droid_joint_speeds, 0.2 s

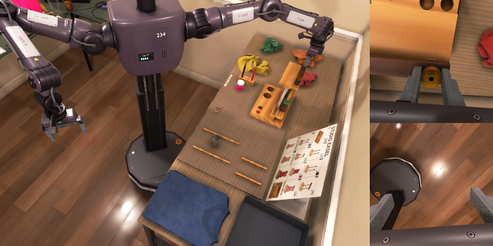R joints 12 118 -19 129 -68 17 125, 321 -399 1159, 0 0 -100, 0 -100 0, 110. L joints -23 104 -46 35 -46 61 103, 153 839 1123, 0 0 -100, -69 72 0, 27. Torso joints 900. Base. Camera 999 -154 2000, -57 21 -80, 30 95 3

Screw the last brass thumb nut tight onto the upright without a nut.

[0.00, 0.00, -0.01, 0.00, 0.00, 0.00, 0.00, 0.00, 0.23, 0.13, -0.45, 0.28, 0.53, 0.04, -1.47, 1.00, 0.000, 0.000, 0.000, 0.00]
